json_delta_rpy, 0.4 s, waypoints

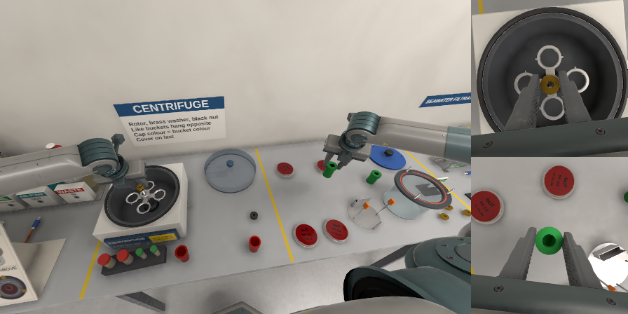R 490 -546 184, 27 -23 -93, -66 -75 0, 41. L 628 178 175, 35 -4 -94, -10 -99 0, 29. Base. Head -18 46. Camera 132 -27 747, 66 -21 -72, -31 -95 0

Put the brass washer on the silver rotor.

{"right": {"position": {"x": 0.1, "y": 0.3, "z": 0.4}, "grip": 0.24}, "left": {"position": {"x": 0.2, "y": 0.4, "z": -23.8}, "grip": 0.00}, "base": {"forward": 0.1, "left": 0.0, "turn_left": 0.0}}
